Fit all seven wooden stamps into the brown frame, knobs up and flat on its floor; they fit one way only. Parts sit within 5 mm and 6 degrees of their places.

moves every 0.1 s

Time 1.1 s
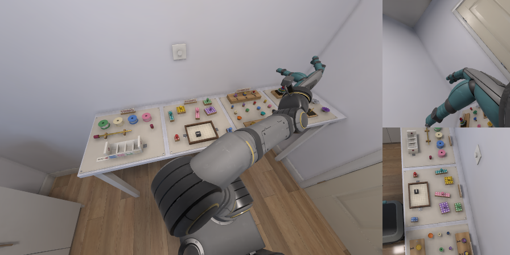C552 R579550352496498600595468503080t513490603i518589604m503590605e493555261

R500500501
R498501506499497501500t500506501i500494501m500494500
R493502514497493501500t500511501i500489501m500488500
R488504524494488502500t500511501i500488501m500488500
R482506532491485502500t500512500i500489500m500488500
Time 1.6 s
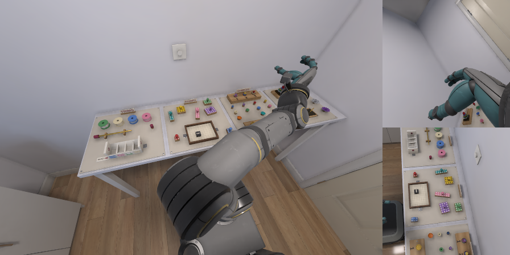C552 R576551357487502599594469513065t513500605i518577606m503578605e496554261

R479509536489482503500t500511500i500489500m500488500
R477511538487481502500t500512500i500489500m500488500
R477514538486481502500t500513500i500489500m500488500
R476517537486482501500t500505500i500498500m500499500
R475520536485483501500t501517497i500490498m500495499
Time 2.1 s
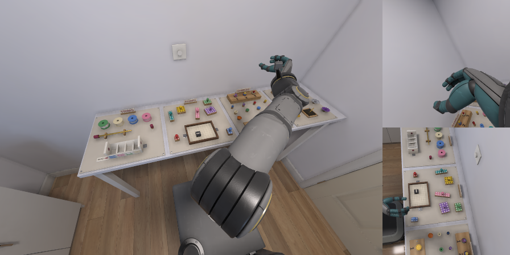C552 R565558373460520589587478544037t513515605i518564606m503565605e508549262

R475522535485483500500t500501500i500496500m500496500
R476525534484484498500t500503499i500496499m500497499
R476528534483485497500t501515496i500488497m500493498
R475531534482486496500t500499500i500500501m500500501
R475533533482487494500t501508499i500495500m500497500
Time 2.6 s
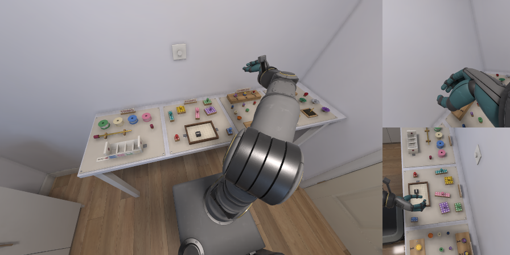C552 R553570387442542570574490567018t513526603i518555605m503559605e519546269

R476535532482487492500t499491502i500507501m500502501
R476537531483488491500i500504500
R476539531483489489500
R476540531484490488500
R476539530485491486500
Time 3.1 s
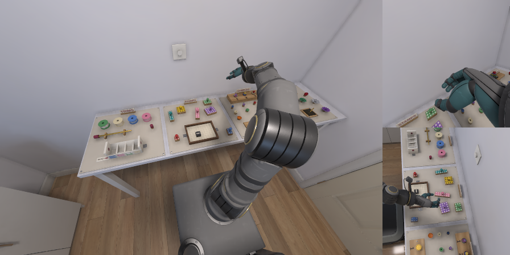C552 R543588400440566546560499580028t512519604i518560605m503560605e531547281

R477538528487492485500
R480533524490494486500
R484526519493495488500
R490517512495497492500
R495509506
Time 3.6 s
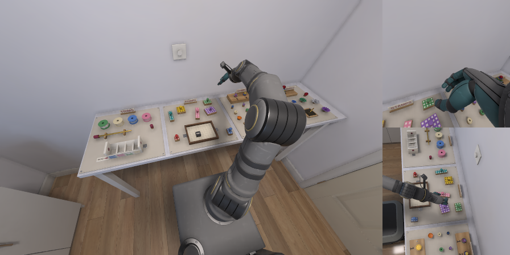C552 R535600408449580531553500585028t512519604i518560605m503560605e536551293

R498503502499499498500
R500500500500500499500
hold
hold
hold
R501501501
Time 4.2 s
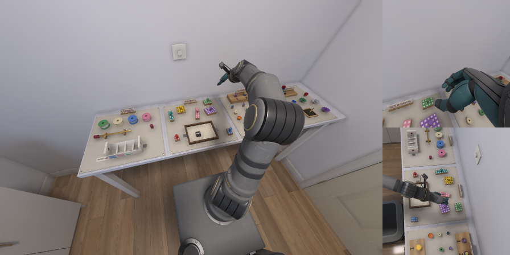C552 R535601408450581531553500585028t512519604i518560605m503560605e536551294

R501504501e503504500
R500509501e502509500
R500515500e501516499
R500522500e500522500
R500528500e501525500
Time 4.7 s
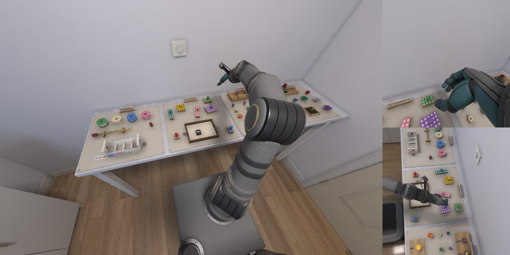C552 R540600409450581531552500585028t512519604i518560605m503560605e541549294

R500531500e501526501
R500529500e501526500
R500526500e500526500
R500525501e500526500
R500525501e500526500
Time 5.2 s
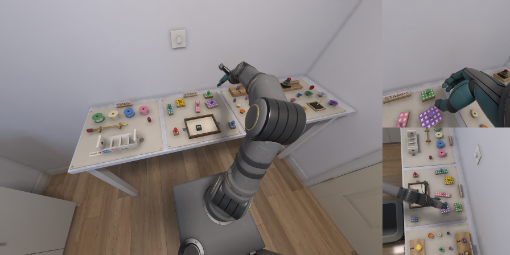C553 R541607404451581531554500584028t512519604i518560605m503560605e541555290

R501526501e500526500
R501526500e500526500
R500526500e500526500
R500525500e500526500
R500525500e500526500
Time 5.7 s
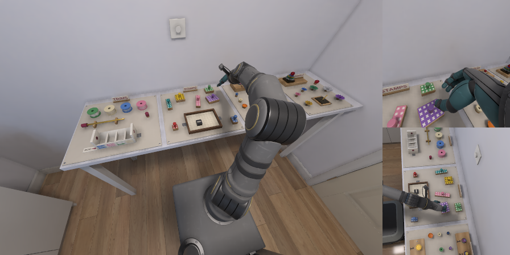C552 R542603409450581531553500585028t512519604i518560605m503560605e543550295

R500525500e500526500
R500526500e500526500
R500525500e500526500
R500525501e500526500
R500522501e499526500
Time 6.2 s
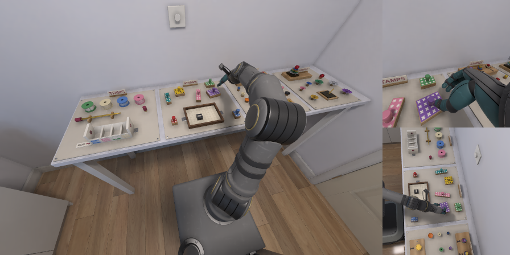C552 R543601407450581531553500585028t512519604i518560605m503560605e544549293

R500517501e499523499
R500510500e499515499
hold
hold
hold
R494507505
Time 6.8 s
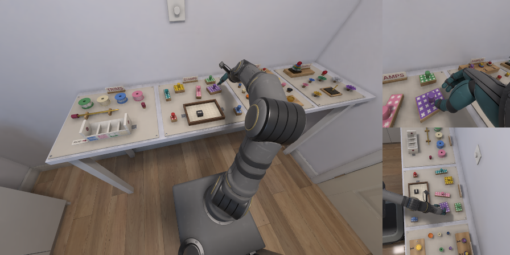C552 R541599407451581531553500585028t512519604i518560605m503560605e542550293

R488512509
R485517512
R487518510t500503500i500498500m500498500
R491516507t500508500i500493500m500492500
R496513503t500511500i500489500m500488500
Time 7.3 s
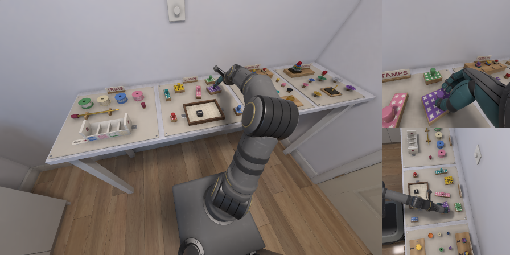C552 R536606411451581531553500585024t512521604i518558605m503558605e542552297

R499508501t501503500i500499500m500499500
R500505500t501506498i500497499m500500499
Rt501509497i499495498m500500499
Rm500498499
hold
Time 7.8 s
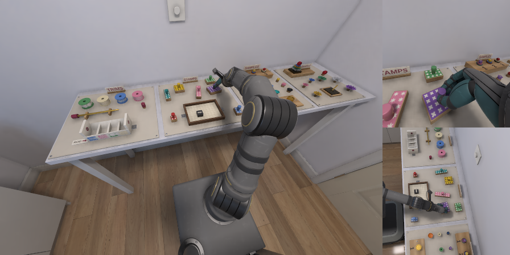C552 R536608411451581531553500585012t513528604i517554605m503552604e542552298

Ri500493498m500498500
hold
R499499499
R497493492
R494486482500502500500
R491480467500504499500
R488481455499506499500
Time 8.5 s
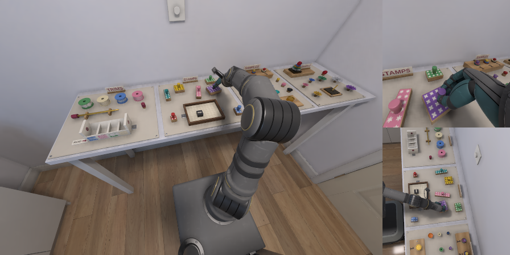C552 R534604406451581532555500583012t512528604i518553605m503552605e539549292

R485484446499507499500t501508498i499493498
R484488444499507499500
R485492445499507499500
R486497449499506499500
R489503459499505499500t502508498i500492498m500498499
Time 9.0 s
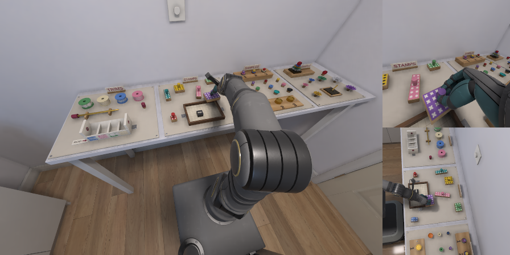C552 R528599383456582537564499577011t512528604i517553605m503552605e526545268

R491508470499503500500
R495507484
R498504493
hold
hold
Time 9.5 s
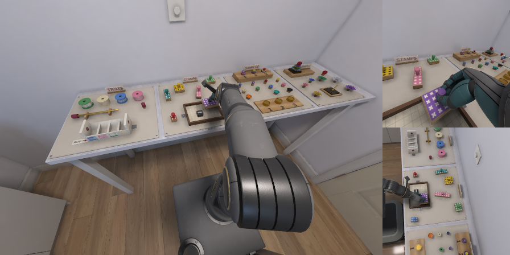C552 R526601375457582537566500575011t512528604i518553605m503551604e523546260

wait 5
R501500501499501501500
R501501501498503502500
R501503500498503503500
R500505500
R501506501
